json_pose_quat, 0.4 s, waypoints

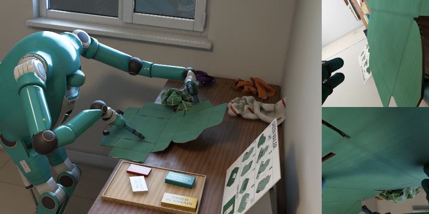R 432 -37 839, 43 64 -63, -81 58 4, 126, tips 0 -79 143, 12 74 146, -12 74 147. L 681 147 946, 26 -95 -18, 45 29 -85, 90, tips 0 55 146, 12 -52 147, -12 -52 147. Base. Camera 914 -1797 1787, -18 89 -41, 97 23 7
{"right": {"position": [0.432, -0.037, 0.839], "rotation": [0.372, -0.407, 0.807, 0.212], "gripper": 0.126, "thumb": [0.000, -0.079, 0.143], "index": [0.012, 0.074, 0.146], "middle": [-0.012, 0.074, 0.147]}, "left": {"position": [0.681, 0.147, 0.946], "rotation": [0.250, 0.100, 0.762, -0.589], "gripper": 0.090, "thumb": [0.000, 0.055, 0.146], "index": [0.012, -0.052, 0.147], "middle": [-0.012, -0.052, 0.147]}, "base": [0.000, 0.000, 0.000]}

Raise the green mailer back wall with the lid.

{"right": {"position": [0.431, -0.036, 0.828], "rotation": [0.356, -0.402, 0.813, 0.226], "gripper": 0.120, "thumb": [0.000, -0.068, 0.148]}, "left": {"position": [0.634, 0.150, 0.990], "rotation": [0.306, 0.259, 0.732, -0.551], "gripper": 0.086, "thumb": [0.000, 0.051, 0.146]}}
